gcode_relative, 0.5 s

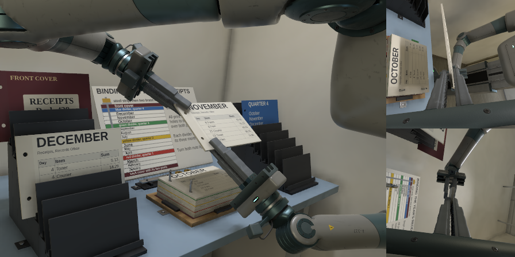R 393 109 187, 75 35 56, -57 -9 82, 4. L 493 138 259, -61 -63 -49, -57 -8 82, 14. Base. Camera -177 580 383, 80 -57 -21, -56 -82 10

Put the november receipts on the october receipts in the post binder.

T1 G91 G1 X3.6 Y-0.4 Z-11.7 A-1.0 B5.4 C0.0 S0.0
T2 G91 G1 X37.7 Y5.3 Z27.1 A0.7 B-1.9 C-0.5 S13.8
